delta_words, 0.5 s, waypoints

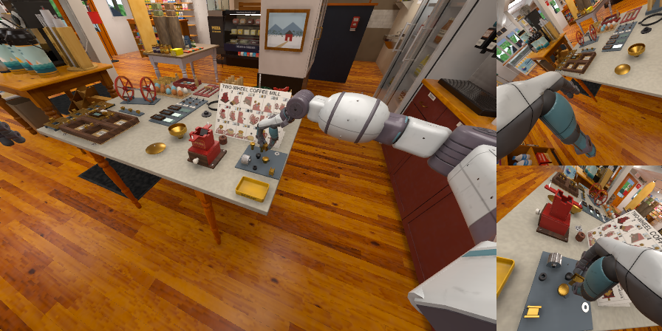R 87 476 642, 0 100 0, -75 0 66, 15, tips 21 39 153, 33 75 154, 9 74 154. L -601 258 310, -1 100 0, 53 1 -85, 119, tips 22 14 151, 34 -130 154, 9 -130 154. Base. Head -22 44. Camera 593, 0 69 72, 100 0 0

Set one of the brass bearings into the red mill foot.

R left 187 up 95 away 27 ccw 11 close 15t502522493i499490497m499489495 L down 1 tipaway 0t500500500i500500500m500500500 B500500500
